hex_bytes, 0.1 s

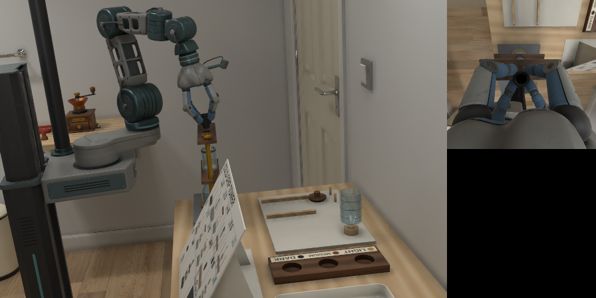R -88 371 1569, 17 98 -4, -66 8 -75, 28, tips 0 -24 157, 23 0 157, 0 23 157, -24 0 157. Base. Camera 692, -2 29 96, 100 8 0

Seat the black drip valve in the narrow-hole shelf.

7FE80C8297F27C17E5EA5800800800800800800800800800800800800800800800
